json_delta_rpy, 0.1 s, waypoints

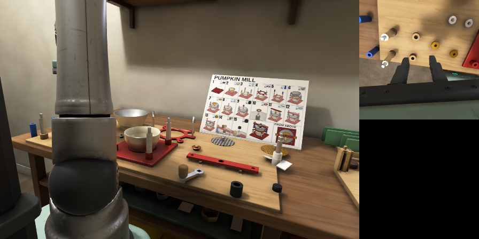R 341 377 991, 0 -1 -100, 26 -97 0, 38. Base. Camera -199 -274 1117, 89 37 -26, 39 -92 5

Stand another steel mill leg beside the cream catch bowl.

{"arm": {"position": {"x": 2.1, "y": 66.2, "z": -16.5}, "rotation": {"roll": 0.1, "pitch": -0.2, "yaw": 0.0}}, "base": {"forward": 0.0, "left": 0.5, "turn_left": 0.0}}
